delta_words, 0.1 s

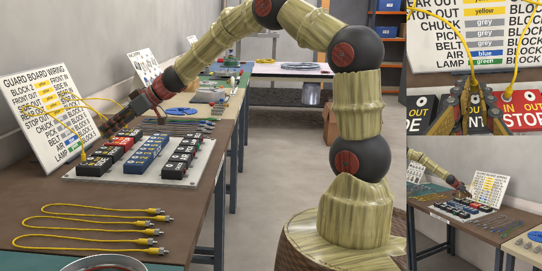R -302 359 1368, -79 60 12, 15 1 99, 12. Base. Camera 1322, 0 27 96, 100 -1 0

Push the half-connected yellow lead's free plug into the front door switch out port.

R left 1 down 9 tipaway 0 close 12 B500500500
